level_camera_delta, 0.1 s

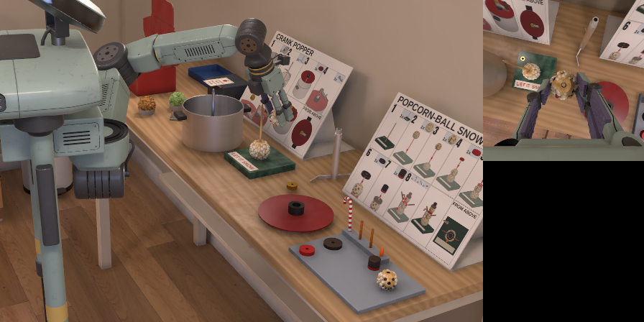R 123 710 1812, 33 90 28, 65 0 -76, 45. Base. Camera 914, 2 42 91, 100 -4 0

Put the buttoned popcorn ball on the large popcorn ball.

R484483549500473500491 B500500500
